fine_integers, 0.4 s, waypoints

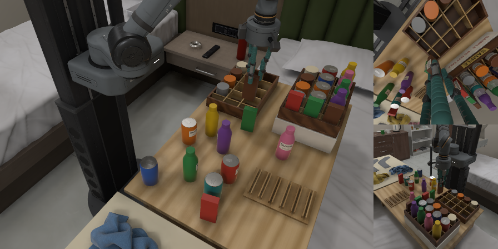R 467 243 986, 0 -1 -100, 1 100 -1, 30. Base. Camera 719 -603 1562, -38 62 -69, 85 53 0
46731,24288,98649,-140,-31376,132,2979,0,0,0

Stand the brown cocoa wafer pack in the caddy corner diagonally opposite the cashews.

46582,24783,95350,73,-31433,-51,2430,-1,-15,2
